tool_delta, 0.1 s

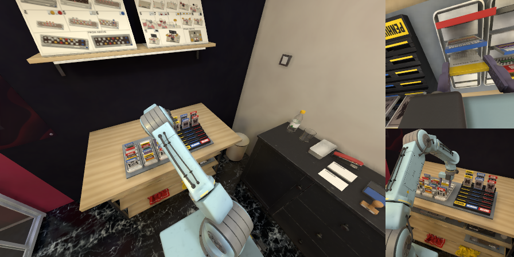R -192 647 619, 8 98 -16, -89 0 -46, 58. Base. Camera 739, 0 65 76, 100 0 0

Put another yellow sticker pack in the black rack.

R502500486500500499497 B500500500
